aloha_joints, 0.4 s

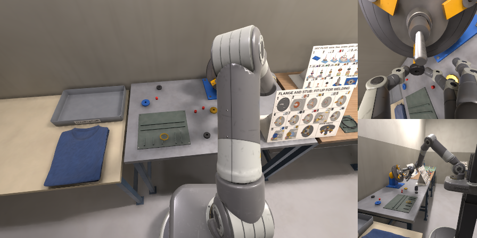R joints -10 43 -43 108 84 75 14, 729 -87 1062, 69 43 -58, -33 -53 -78, 34, tips 0 -31 175, 30 94 176, 0 27 178, -30 94 176. Torso joints 834. Base. Head 0 54. Camera 13 156 1694, 59 0 -81, 0 -100 0
[-0.178, 0.757, -0.743, 1.888, 1.473, 1.316, 0.253, 0.22, 0.000, -0.031, 0.175, 0.030, 0.094, 0.176, 0.000, 0.027, 0.178, -0.030, 0.094, 0.176, 0.834, 0.000, 0.000, 0.000, -0.001, 0.940]

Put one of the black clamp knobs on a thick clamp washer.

[-0.174, 0.778, -0.736, 1.862, 1.485, 1.313, 0.263, 0.13, 0.000, -0.020, 0.172, 0.030, 0.094, 0.176, 0.000, 0.009, 0.173, -0.030, 0.094, 0.176, 0.834, 0.000, 0.000, 0.000, -0.001, 0.940]
